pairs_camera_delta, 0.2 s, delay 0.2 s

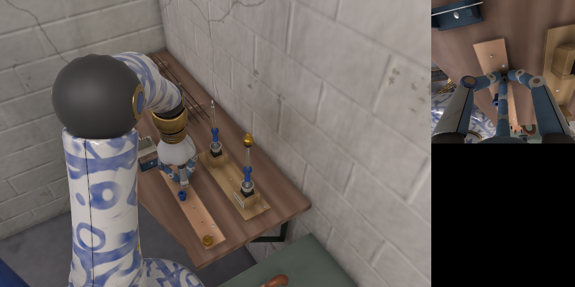R -87 88 879, 5 71 70, 98 10 -18, 14, tips 0 -13 146, 15 9 148, -12 6 146. Camera 699, -5 -71 -70

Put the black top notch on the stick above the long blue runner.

position x=+0 y=-40 z=-37 rotation rx=-0.2 ry=-3.9 rz=-3.6 grip=-14 thumb thumb_x=+0 thumb_y=+3 thumb_z=-2 index index_x=-8 index_y=-5 index_z=-3 middle middle_x=+4 middle_y=-1 middle_z=-2
